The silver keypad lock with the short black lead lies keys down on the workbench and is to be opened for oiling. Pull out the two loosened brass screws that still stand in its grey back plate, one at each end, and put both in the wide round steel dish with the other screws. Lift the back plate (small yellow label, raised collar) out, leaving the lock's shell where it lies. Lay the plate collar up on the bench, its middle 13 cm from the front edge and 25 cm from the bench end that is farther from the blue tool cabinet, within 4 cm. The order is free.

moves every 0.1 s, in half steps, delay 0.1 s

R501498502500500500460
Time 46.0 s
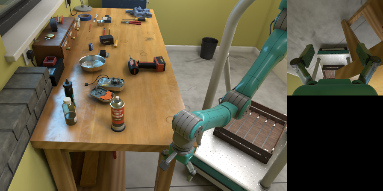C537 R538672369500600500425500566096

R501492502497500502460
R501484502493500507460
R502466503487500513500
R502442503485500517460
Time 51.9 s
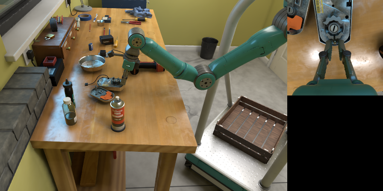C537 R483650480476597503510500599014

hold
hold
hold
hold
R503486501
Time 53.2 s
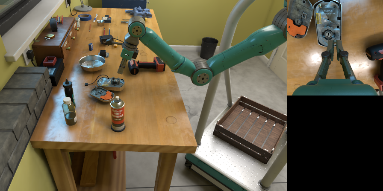C537 R478639487469595502509500600006

R439500580504494507500
R438504581505494508500
R437506579507494510500
R438510578507492510500
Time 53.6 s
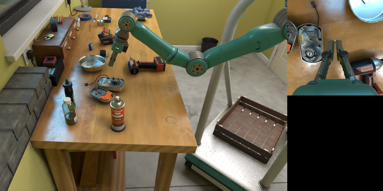C537 R464639504465593504505498600006

R438512578507492510500
R440514577507494510500
R442516573505494508500
R451516565505496508500
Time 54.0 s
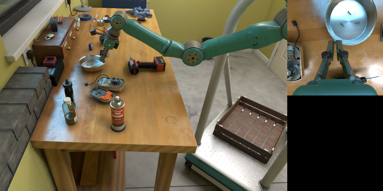C537 R450643521459591506499493600006

R463516550503498508500
R477514531502498506500
R488512518502498503500
R495506508
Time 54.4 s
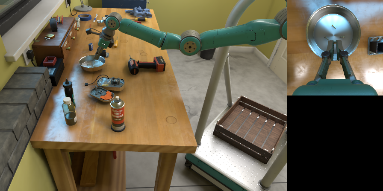C537 R442647533455589507497491600006

hold
hold
R504496500
hold
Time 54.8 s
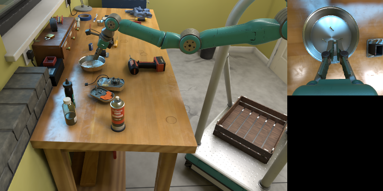C537 R441648534455589508497490599006

R503500501
R502516499
R502530499
R503530498501500502500
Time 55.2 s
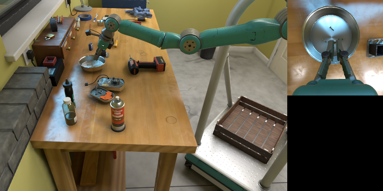C537 R441650534455589507497490599006

R503522498501498502510
R502510499501498502509
hold
hold
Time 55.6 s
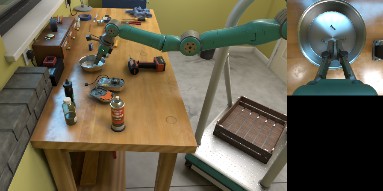C537 R440655533454589508496489599006

hold
hold
hold
hold
hold
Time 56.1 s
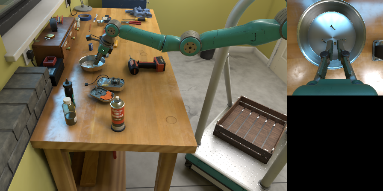C537 R440655533454589508496489599015

hold
R505480497499500498500
R506462491498500497500
R508446476497498495500
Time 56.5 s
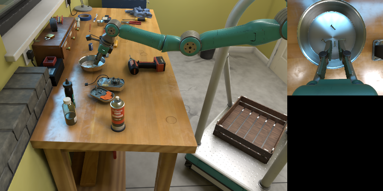C537 R441654533455589507496490599015

R512440456497494492500
R519446433498490489500
R522456417497488488500
R526470407497486485500
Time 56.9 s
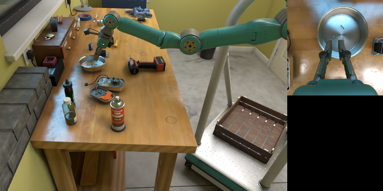C537 R443643523459591504491492599015

R525480403497486485500
R526490400497486485500
R526496400497486485500
R526500404497486488500
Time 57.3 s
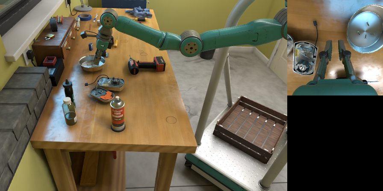C537 R447639502469595498481495598015

R526502412498486489500
R522504427499488491500
R516504444498492494500
R511504465500496496500
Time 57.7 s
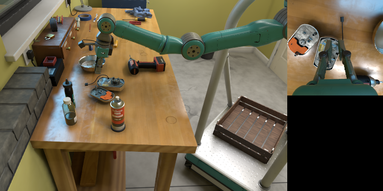C537 R451640483477597495471498596015

R507504481500498496500
R505502490499498498500
R505502497
hold
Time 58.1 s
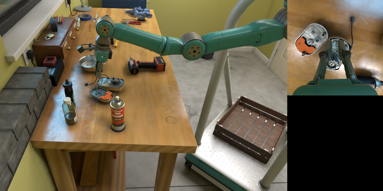C537 R453641478480598494468500595015

hold
R503496501
hold
R503498501
R503510501
R501524502
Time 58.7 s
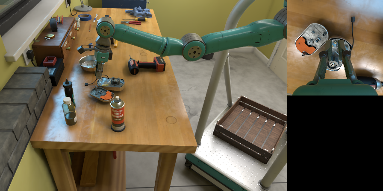C537 R453642477480598494468500595015

R501528502
R503526501
R504518500
R503510501
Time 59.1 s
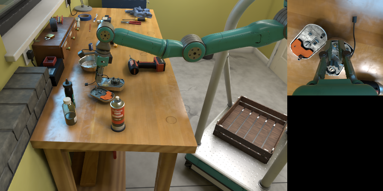C537 R453648478480598494468500595015

R502502499
R503500501
hold
R503496501500500500485
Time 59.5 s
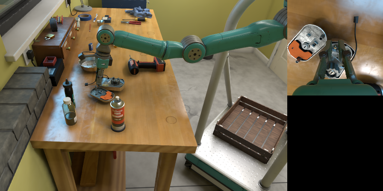C537 R452650477480598494468500595015

hold
hold
hold
hold
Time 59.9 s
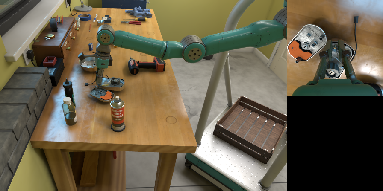C537 R452650477480598494468500595008

hold
hold
hold
R503486501
R502472503
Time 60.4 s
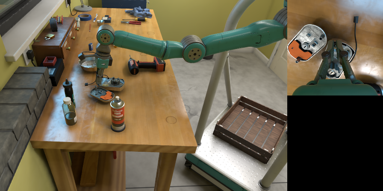C537 R452650477480598494468500595005

R500460514499504503500
R496456531499510506500
R491460556498518508500
R484468579498524511500
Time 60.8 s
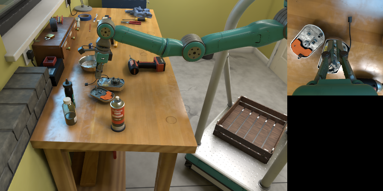C537 R452643481478597494472500596005

R483478595499526513500
R482486597500528514500
R480494598498530516500
R480498598496530517500
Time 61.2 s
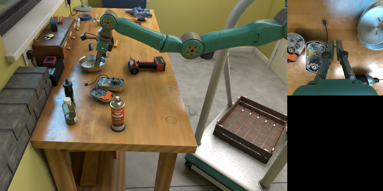C537 R448639500469595498491499600005

R482506597498528516500
R483514592500526514500
R487520575499520513500
R491526556499516510500
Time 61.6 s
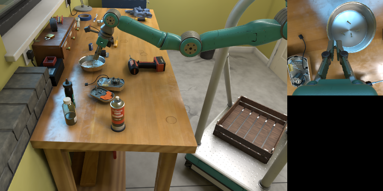C537 R443641521459591504513501599005

R495526532499510506500
R500518514500504504500
R502506503
hold
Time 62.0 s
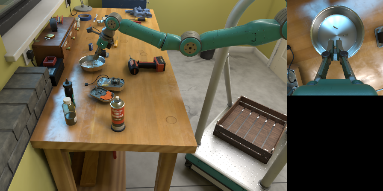C537 R442646530455589507520503598005

R503496501
hold
R503500501
R504516500500502500500
R504530500
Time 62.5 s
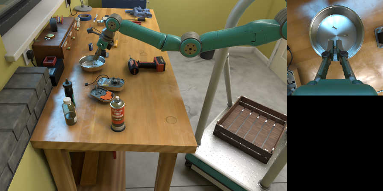C537 R442647530454589507520502598005

R503532498
R504524500500500500510
R504510500500500500509
hold
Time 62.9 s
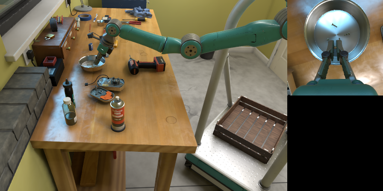C537 R442654530455589508521502598005

hold
hold
hold
hold
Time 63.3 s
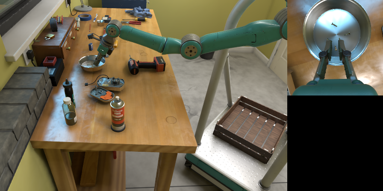C537 R442654530455589508521502598015

hold
R503480498500498500500
R507462493500494500500
R518446479500488500500
